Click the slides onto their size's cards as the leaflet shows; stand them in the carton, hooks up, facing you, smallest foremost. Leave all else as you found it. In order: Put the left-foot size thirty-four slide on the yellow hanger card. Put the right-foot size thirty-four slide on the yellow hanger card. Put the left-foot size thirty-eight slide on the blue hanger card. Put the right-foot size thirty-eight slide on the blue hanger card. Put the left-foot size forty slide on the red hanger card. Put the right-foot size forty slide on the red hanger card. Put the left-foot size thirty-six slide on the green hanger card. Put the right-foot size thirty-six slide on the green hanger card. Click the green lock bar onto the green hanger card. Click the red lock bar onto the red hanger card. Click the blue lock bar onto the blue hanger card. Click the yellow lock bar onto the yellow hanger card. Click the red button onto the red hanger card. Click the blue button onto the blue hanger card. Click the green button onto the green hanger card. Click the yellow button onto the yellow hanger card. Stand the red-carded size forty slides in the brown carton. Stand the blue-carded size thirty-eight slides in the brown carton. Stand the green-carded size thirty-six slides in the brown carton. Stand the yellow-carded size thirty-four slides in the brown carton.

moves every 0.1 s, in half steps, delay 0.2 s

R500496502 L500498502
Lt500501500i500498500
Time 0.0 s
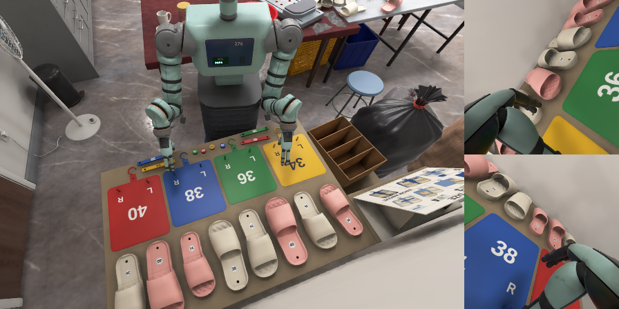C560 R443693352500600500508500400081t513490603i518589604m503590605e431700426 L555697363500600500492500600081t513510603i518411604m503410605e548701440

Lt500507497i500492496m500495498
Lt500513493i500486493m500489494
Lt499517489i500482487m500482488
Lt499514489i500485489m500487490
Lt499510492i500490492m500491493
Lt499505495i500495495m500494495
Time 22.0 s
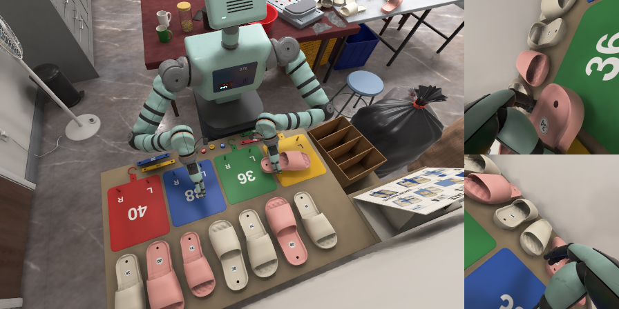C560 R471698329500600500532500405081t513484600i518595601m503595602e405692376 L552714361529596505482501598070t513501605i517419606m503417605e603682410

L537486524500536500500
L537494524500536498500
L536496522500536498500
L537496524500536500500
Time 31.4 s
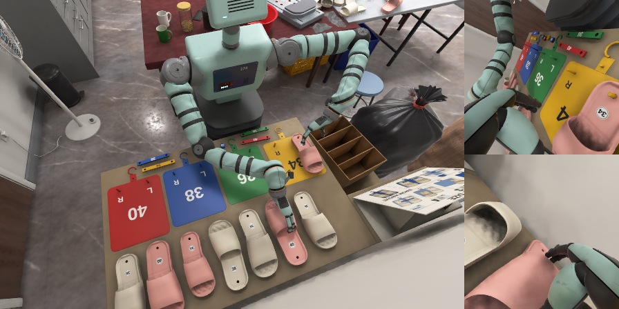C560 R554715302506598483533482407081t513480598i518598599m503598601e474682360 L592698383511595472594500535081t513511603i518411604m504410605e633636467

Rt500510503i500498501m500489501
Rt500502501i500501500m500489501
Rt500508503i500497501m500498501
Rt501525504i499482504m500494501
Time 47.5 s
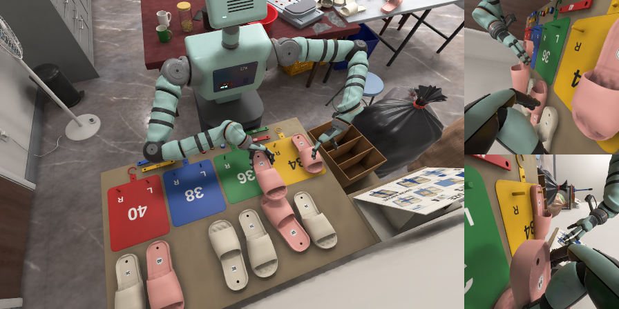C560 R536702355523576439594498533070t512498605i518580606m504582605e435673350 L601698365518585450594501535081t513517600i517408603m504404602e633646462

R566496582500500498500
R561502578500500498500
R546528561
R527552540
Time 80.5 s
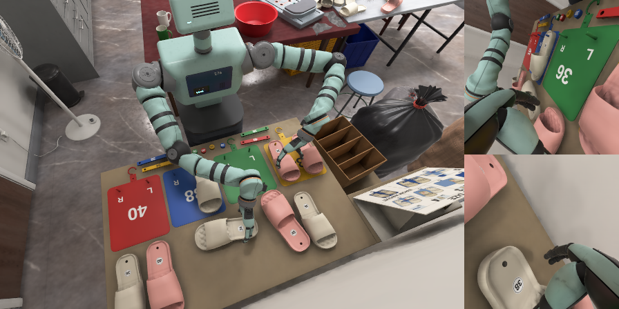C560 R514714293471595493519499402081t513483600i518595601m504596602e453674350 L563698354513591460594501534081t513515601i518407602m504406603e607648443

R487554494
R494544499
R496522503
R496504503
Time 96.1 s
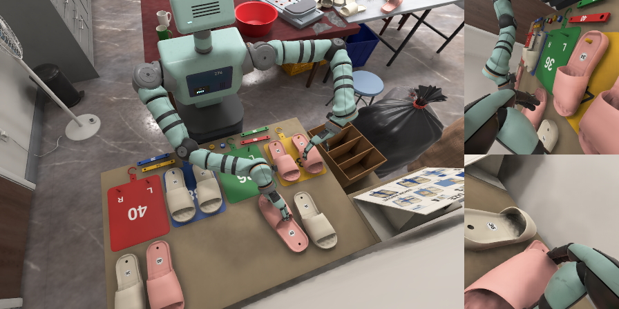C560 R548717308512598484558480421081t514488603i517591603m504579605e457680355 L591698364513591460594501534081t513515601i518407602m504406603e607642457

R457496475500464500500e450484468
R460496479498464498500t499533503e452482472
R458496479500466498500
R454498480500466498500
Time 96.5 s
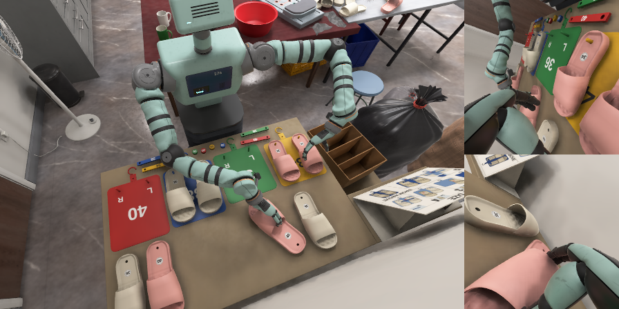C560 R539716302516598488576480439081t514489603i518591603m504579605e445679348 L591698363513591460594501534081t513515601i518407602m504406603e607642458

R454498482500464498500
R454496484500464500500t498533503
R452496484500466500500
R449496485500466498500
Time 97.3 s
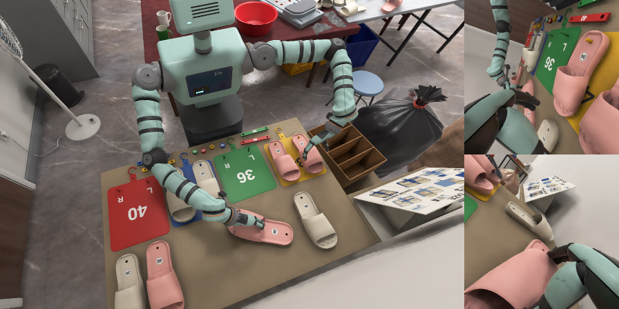C560 R520716294520598497597479485081t513489603i518590603m504580605e432675343 L591698363513591460594501534081t513515601i518407602m504406603e607642458

R443498490500482500500
R443498490500486500500
R443498490502486500500
R441498490500486500500
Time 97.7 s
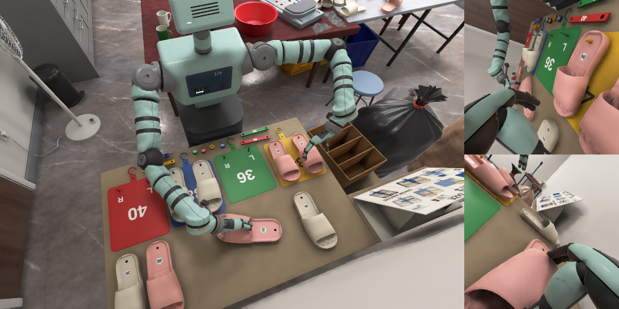C560 R508716291521598500598479502081t513489603i518590603m504580605e428675342 L591698363513591460594501534081t513515601i518407602m504406603e607642458

R443496490500486498500
R445496490500486498500
R448498491500488500500t499531504m500490501
R465498496500492500500
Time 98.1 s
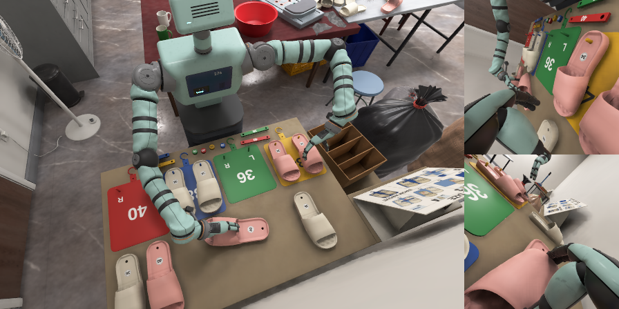C560 R496716288521598503597479513081t513489603i518590603m504580605e423674342 L591698364513591460594501534081t513515601i518407602m504406603e607642458

hold
hold
hold
Rt500527505i500483504m500493501
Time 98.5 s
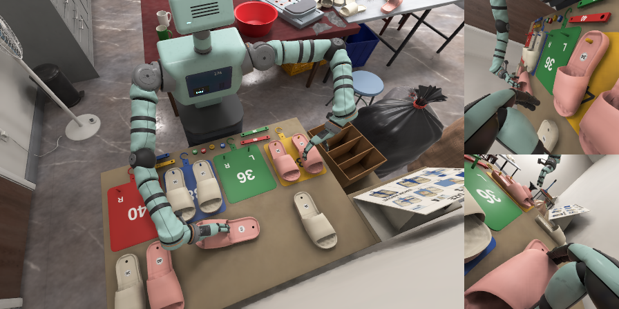C560 R489716287521598504596479519081t512487602i518589603m504579606e422673341 L591698363513591460594501534081t513515601i518407602m504406603e607642458

Rt500511503i500493502m500497500
Rt500499500i500501500m500501500
R496498501i500501499
Rt500499499i500502499m500502500
Rt500499499i500502498m500502500
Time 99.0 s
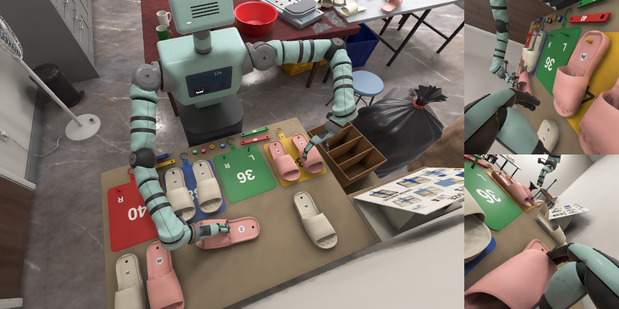C560 R489716287520598504596479519081t511484601i518590603m504580606e422673341 L591698364513591460594501534081t513515601i518407602m504406603e607642458

Rt500497498i500505497m500505500
Rt501494496i500512493m500518495
Rt505494494i500510494m500520492
Rt502496496i500506497m500514494
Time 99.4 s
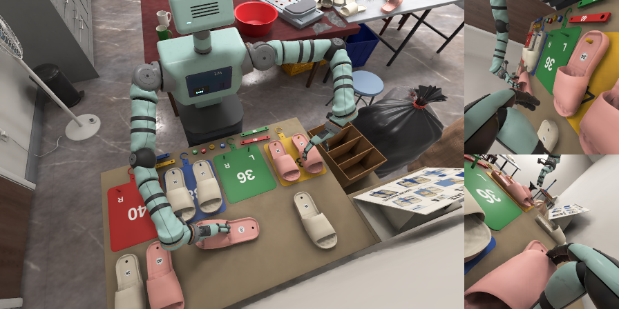C560 R489716287521598504596479519081t511480599i518594600m504584606e422673341 L591698363513591460594501534081t513515601i518407602m504406603e607642458

Rt500500499i500500501
Rt498501501i500498502
Rt499502502i500497502
Rt500502502
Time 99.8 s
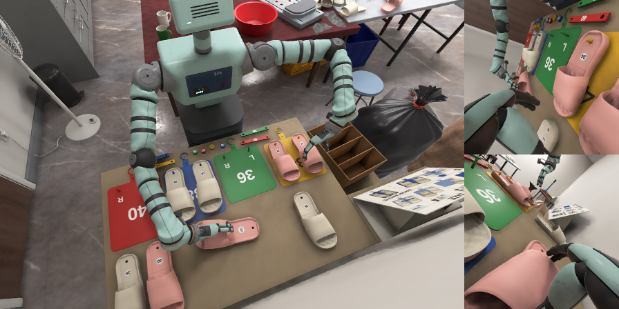C560 R489716287521598504596479519081t514477596i518602597m504600600e422673341 L591698363513591460594501534081t513515601i518407602m504406603e607642458

Rt500502501
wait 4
R498494502
hold
hold
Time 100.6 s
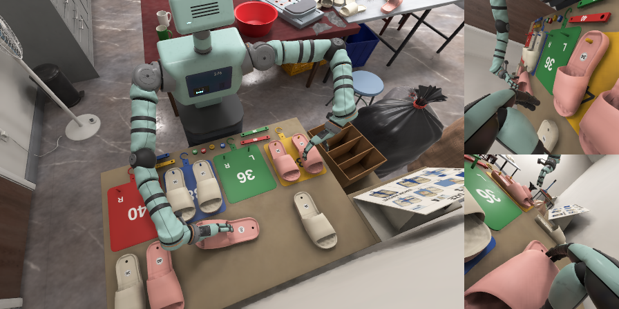C560 R489716287521598504596479519081t513479597i518599598m504600600e422673341 L591698363513591460594501534081t513515601i518407602m504406603e607642458

hold
R499470504500502500500
R501442504500508502500t500501501i500498501m500498501
R509440506499522506500t500502501m500497501e466482494
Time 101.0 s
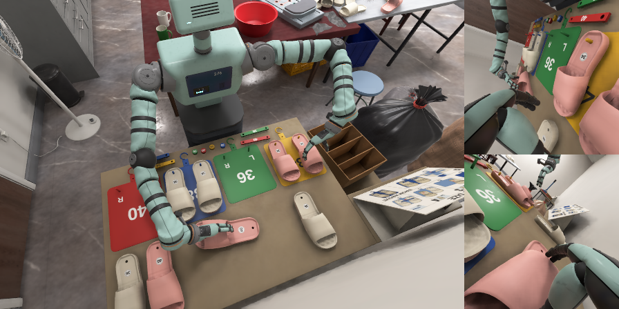C560 R489715287521598504596479518081t513479597i518599598m504600600e422673341 L591698363513591460594501534081t513515601i518407602m504406603e607642458

R518454509497536509500t500511504i499492503m500494501e461486497
R524472510496544509500t500502501i500501500m500499500
R526488510494548509500t500508503i500495502m500497501
R528496509494550511500t500515505i500491503m500494502
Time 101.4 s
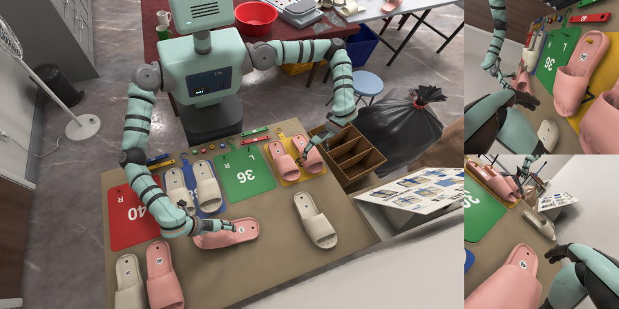C560 R492705287515599499599485499081t513484599i518595600m504596601e414670340 L591698364513591460594501534081t513515601i518407602m504406603e607642458

R528496509496550511500t500497499i500500501m500501500
R528496509496550509500t500492497i500505498
R528496509494550511500
R528496509494550511500
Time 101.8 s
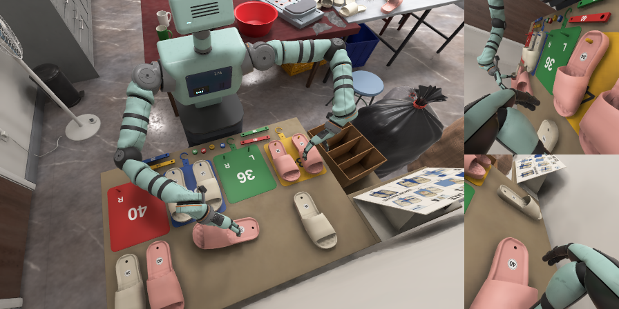C560 R498704289504599491592492462081t513490602i518592602m504594602e412667339 L591698363513591460594501534081t513515601i518407602m504406603e607642458

R528496507494552511500
R528496507496552511500
R528496507496552511500
R528498507494552511500
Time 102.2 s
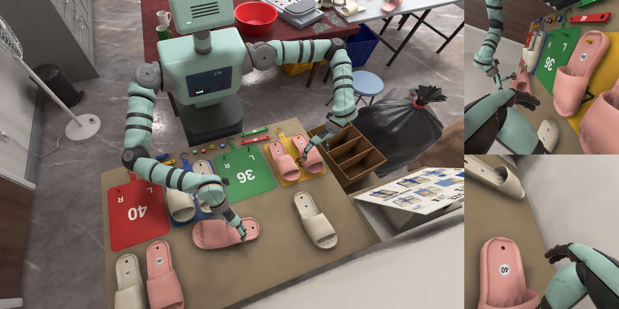C560 R504704290491599487571497430081t513481599i518597599m504597601e420664338 L591698363513591460594501534081t513515601i518407602m504406603e607642458

R528498507494550513500
R528508507494550513500
R525522506496546511500
R515538505497532509500
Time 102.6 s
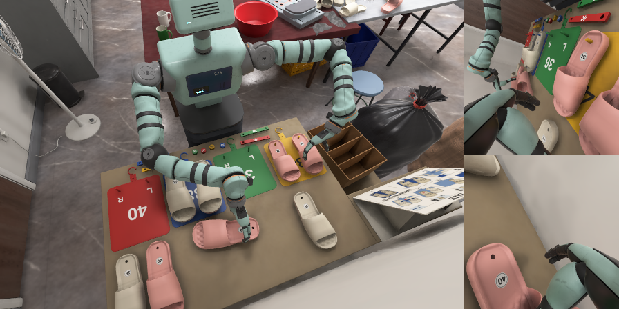C560 R510704291478597490540499408081t513481599i518597599m504597601e436663339 L591698363513591460594501534081t513515601i518407602m504406603e607642458

R505548505497518505500
R499532504498508502500
R496508503
hold
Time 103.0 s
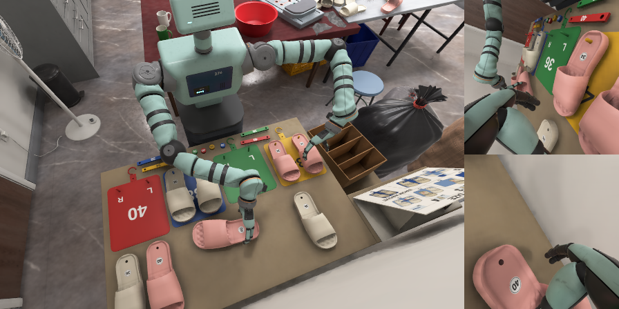C560 R514713292472596493520498402081t513481599i518597599m504597601e450665344 L591698364513591460594501534081t513515601i518407602m504406603e607642458

hold
hold
R498498502e506514509
Re509528515
R496498503e509534519
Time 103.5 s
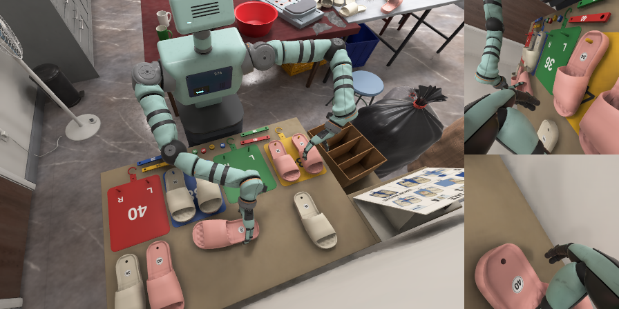C560 R514713292471595493519498402081t513481599i518597599m504597601e451665345 L591698364513591460594501534081t513515601i518407602m504406603e607642458

Re512534522
hold
hold
hold
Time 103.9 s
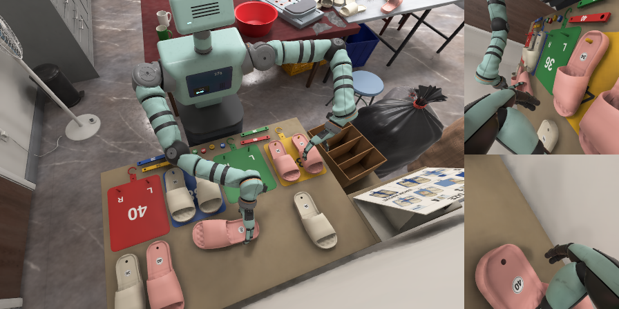C560 R514713292471596493519499402081t513481599i518597599m504597601e453673349 L591698363513591460594501534081t513515601i518407602m504406603e607642458

R489524496500502500500
R482552491500504500500
R487554494
R494542499
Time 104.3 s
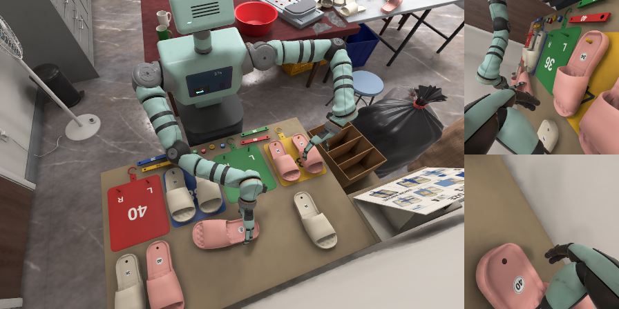C560 R513716291471595493519499402081t513481599i518597599m504597601e453674349 L591698364513591460594501534081t513515601i518407602m504406603e607642458

R496524503
hold
hold
Rt500503502i500498502m500498502
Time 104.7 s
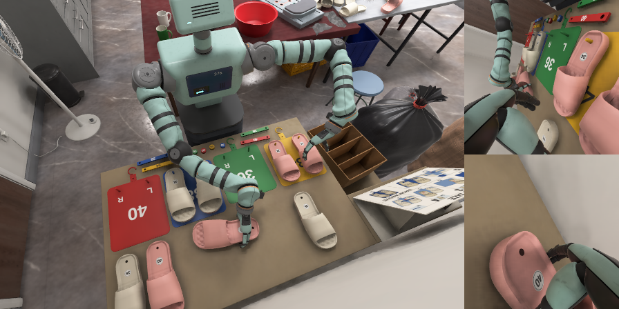C560 R512726290471595493518499402081t513481599i518597599m504597601e454676351 L591698363513591460594501534081t513515601i518407602m504406603e607642458

Rt500508505i500493505m500492505
Rt500511506i500489506m500488505
Rt500511505i500486505m500487503
Rt500505502i500498501m500488501
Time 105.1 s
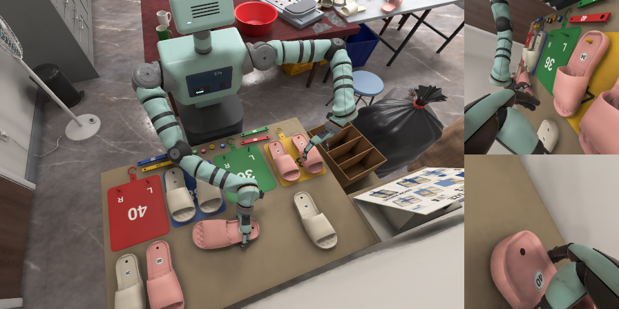C560 R512726290471595493518499402081t513485601i518594602m504593604e453676351 L591698363513591460594501534081t513515601i518407602m504406603e607642458

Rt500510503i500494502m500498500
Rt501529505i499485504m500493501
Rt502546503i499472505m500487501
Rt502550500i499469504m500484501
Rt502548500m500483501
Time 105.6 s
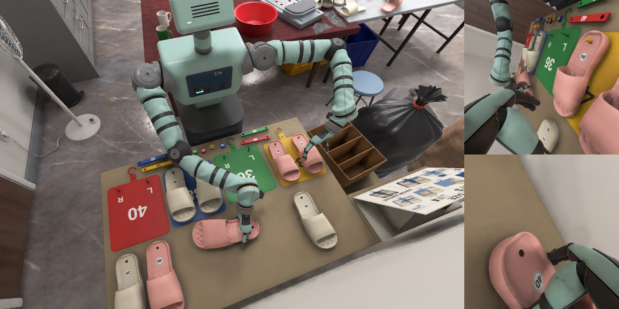C560 R512726291471596493518498402081t513488603i518590604m504588605e453676351 L591698364513591460594501534081t513515601i518407602m504406603e607642458

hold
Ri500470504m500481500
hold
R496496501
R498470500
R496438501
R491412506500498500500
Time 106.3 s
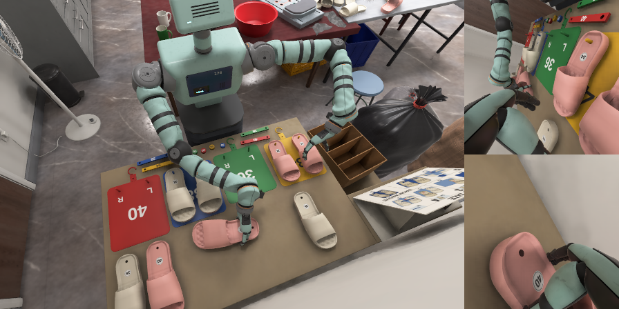C560 R512725291471596493518498402081t513491604i517589604m504588605e453676351 L591698364513591460594501534081t513515601i518407602m504406603e607642457

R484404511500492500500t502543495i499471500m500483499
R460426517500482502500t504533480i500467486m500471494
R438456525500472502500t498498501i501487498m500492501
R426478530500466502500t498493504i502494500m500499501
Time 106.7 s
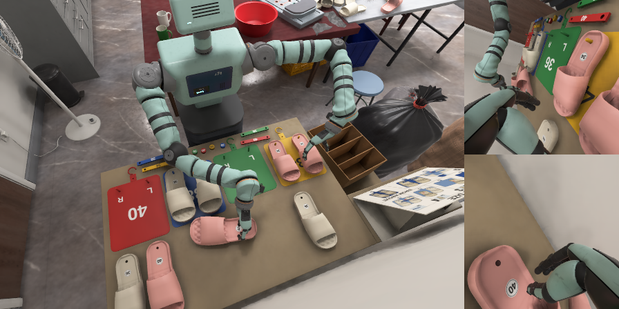C560 R511709291472596492520498402018t514534604i517560608m504570605e449674348 L591698363513591460594501534081t513515601i518407602m504406603e607641458

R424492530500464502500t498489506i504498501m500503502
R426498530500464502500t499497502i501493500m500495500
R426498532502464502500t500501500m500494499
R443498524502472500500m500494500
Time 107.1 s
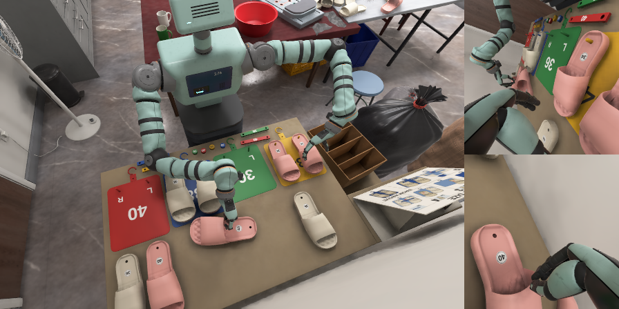C560 R496703297474595485543498410006t513536604i517547606m504561606e429682346 L591698363513591460594501534081t513515601i518407602m504406603e607642458

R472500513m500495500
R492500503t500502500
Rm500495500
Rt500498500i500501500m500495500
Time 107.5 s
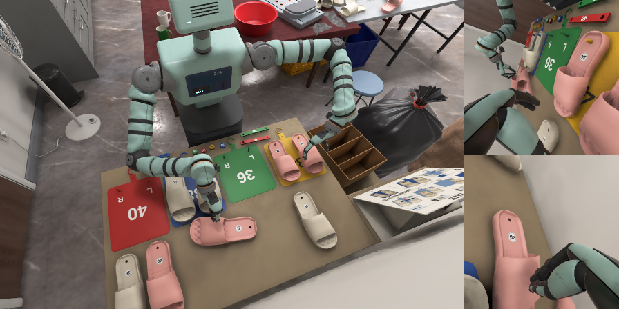C560 R485703301477595480560497420001t513535605i518544606m504553605e413684347 L591698364513591460594501534081t513515601i518407602m504406603e607642458

R512498490498514502500t500492500i500511501m500502500
R532498476495534507500t500486500i500514500m500509500
R549500467494546511500t500482500i500519500m500515500
R556500461494550513500t500481500i500518499m500517500
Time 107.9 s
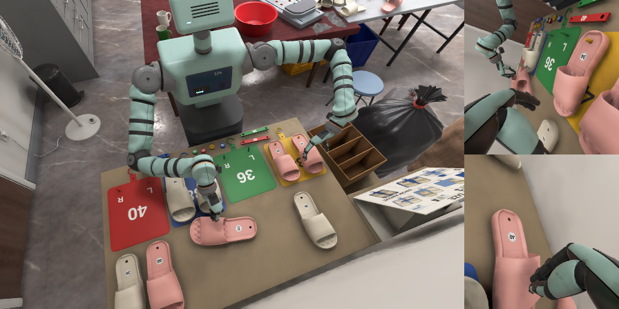C560 R486704300476595481556498417001t512533605i518545606m504548605e415684347 L591698364513591460594501534081t513515601i518407602m504406603e607642458

R552498464492548514500t500481499i500519499m500519500
R545498469492544512500t500481499i500518499m500519499
R527496481493528507500t500480499i500519499m500519499
R507496495496510503500t501481498i500518498m500519499
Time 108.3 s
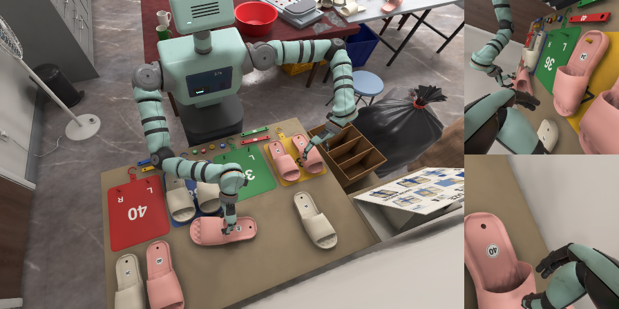C560 R497704292461592490524499403042t512512605i518567606m504567606e440678347 L591698363513591461594501534081t513515601i518407602m504406603e607642457

R498496500t501482495i500518494m500518496
Rt500487494i500512494m500513495
Ri500506496
Ri500504497m500503498 B500502500
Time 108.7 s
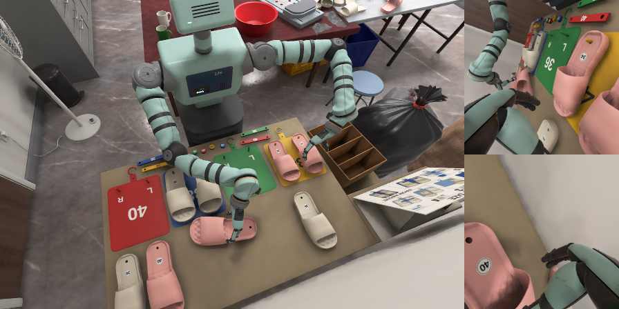C560 R501704289457590493511497401081t513490603i518591603m504590604e450674348 L591698364513591460594501534081t513515601i518407602m504406603e607641458

Rt500498499i500503497 B500511499
Ri500503497 B500523498
Ri500503497 B501528497
Ri500503497 B501521498
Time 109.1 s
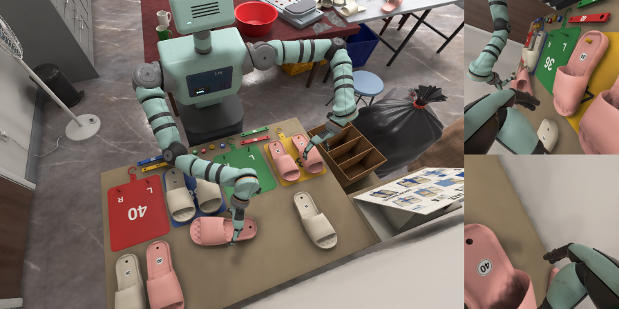C560 R502704290457590493511497401081t512482599i518594602m504597600e452674349 L592697364514591461594501534081t513515601i518407602m504406603e609642458

Ri500503497
Ri500503497
Ri500503497
Ri501503497
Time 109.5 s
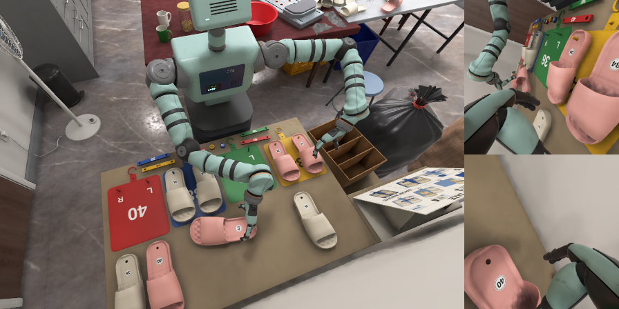C560 R513704293456589492511497401081t513481599i517594602m504597600e459674351 L603699367512591460594502534081t513515601i518407602m504406603e618642460

Ri501503497
R509496506i501503497
Ri500503497
Ri500503497
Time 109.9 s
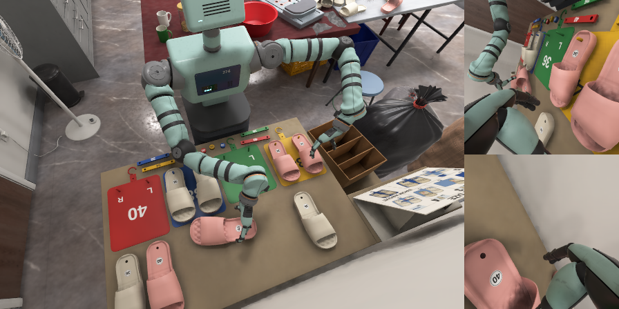C560 R509704292457590493511497401081t513481599i518594602m504597600e459674351 L600698366513591460594501534081t513515601i518407602m504406603e617642460

Ri500503497
Ri500503497
R496510503i500503497
R496536501i500503497
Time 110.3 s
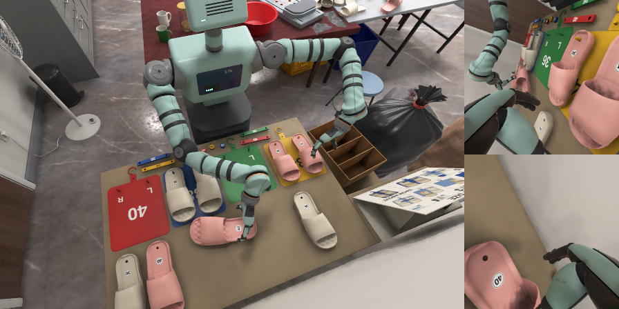C560 R510704292457590493511497401081t513481599i518594602m504597600e459674351 L600698366513591460594501534081t513515601i518407602m504406603e617642460

R493560497i500503497
R491576497i500503497
R492574499i500503497
R494558501i500503497
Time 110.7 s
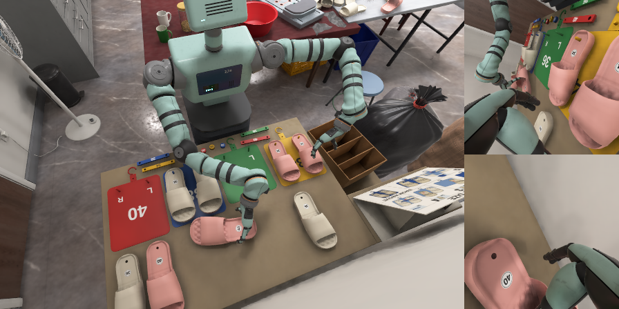C560 R510712292457590493511497401081t513481599i517594602m504597600e459676352 L601698366513591460594501534081t513515601i518407602m504406603e617642460

R498536502i501503497
R498514502i501503497
Ri501503497
Ri500503496
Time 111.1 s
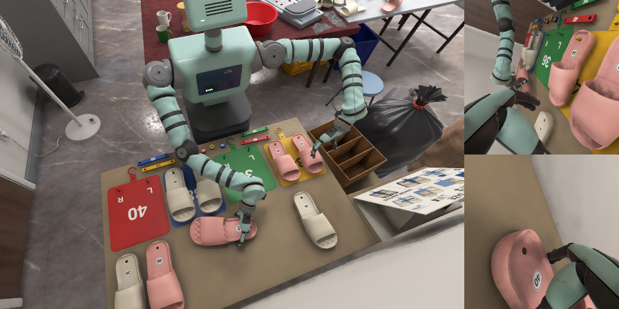C560 R509726291457590493511497401081t513481599i517595602m504597600e460679354 L600698366513591460594501534081t513515601i518407602m504406603e617642460

Rt500505503i500490503m500496503
Rt500510505i500483504m500491505
Rt500511505i500490504m500489504
Rt500506503i500495502m500488503
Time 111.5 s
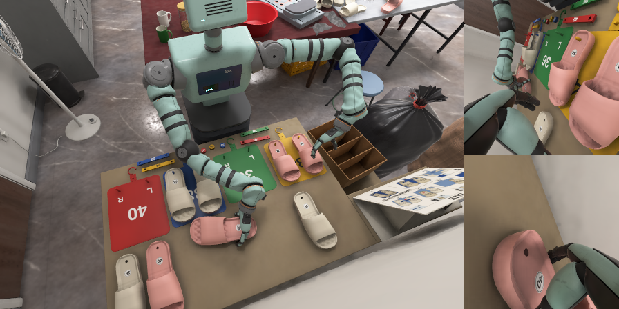C560 R509726291457590493511497401081t513482599i518594601m504597601e459679354 L600698366513591460594501534081t513515601i518407602m504406603e617642460

Rt500497498m500490501
Rt501506502i500492502m500498501
Rt501522505i500484503m500495501
Rt502538507i500478502m500492501
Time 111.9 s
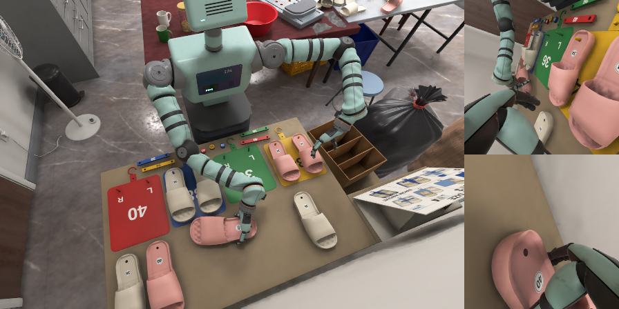C560 R509726291457590493511497401081t512483601i518588604m504587605e460679354 L600698366513591460594501534081t513515601i518407602m504406603e617642460

Rt502541507i499475502m500489501
Rt503535506i499478502m500490500
Rt502533504i499477502m500488500
Rt503532503i499475502
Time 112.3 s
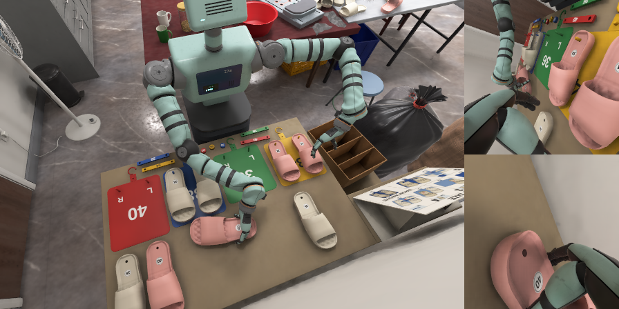C560 R509726292457590493511497401081t512487602i518586604m504587605e460679354 L600698366513591460594501534081t513515601i518407602m504406603e617642460

Rt503534503m500488501
hold
R496498503t502535503i499474502m500487501
R496496501
R496496501
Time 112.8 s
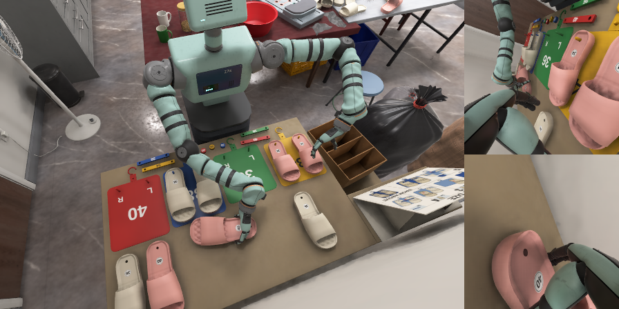C560 R509726292457590493511497401081t512489603i518586604m504587605e459679354 L600698366513591460594501534081t513515601i518407602m504406603e617642460

R496492501
R496488503
R496482503
R496480503
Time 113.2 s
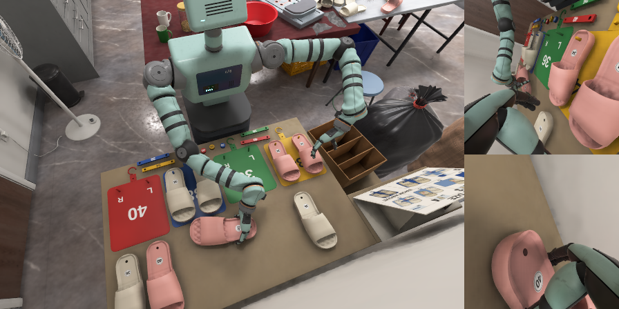C560 R509725291457590493511497401081t513488603i517586604m504587605e459679354 L600698366513591460594501534081t513515601i518407602m504406603e617642460

R498484502
R498488502
hold
hold
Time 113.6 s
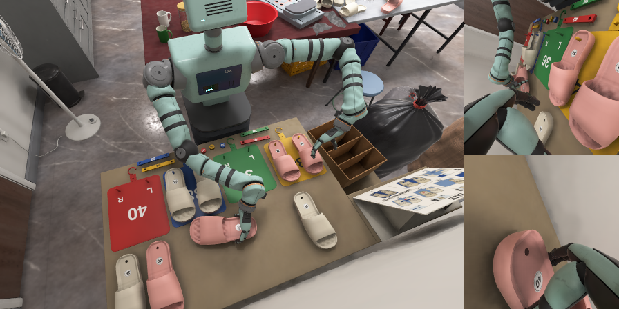C560 R509722291457590493511497401081t513488603i517586604m504587606e459679354 L600698366513591460594501534081t513515601i518407602m504406603e617641460

Rt499535503i500472502m500486500
hold
hold
hold
hold
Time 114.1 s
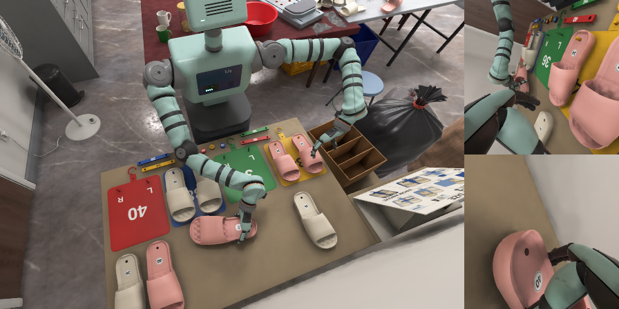C560 R509722291457590493511497401081t513488603i518586604m504587605e459679354 L600698366513591460594501534081t513515601i518407602m504406603e617642460

R498466502e499486492
R495432505500498500500e491482485
R481416509500492500500
R466418516500484502500
